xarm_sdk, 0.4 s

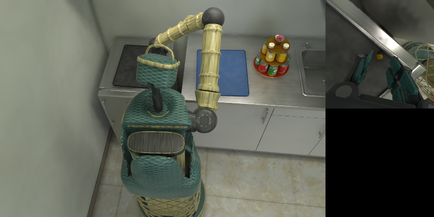R 641 80 35, 0 0 -100, -95 -32 0, 44. Base. Camera -721 -163 1602, 54 10 -83, 7 -99 -8
arm.set_servo_cartesian([640.8, 79.6, 34.7, -179.8, -0.1, -71.2])
arm.set_gripper_position(332)
base.move(0.0, 0.0, 0.0)

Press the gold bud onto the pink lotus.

arm.set_servo_cartesian([641.4, 82.0, -12.9, -179.8, -0.1, -71.2])
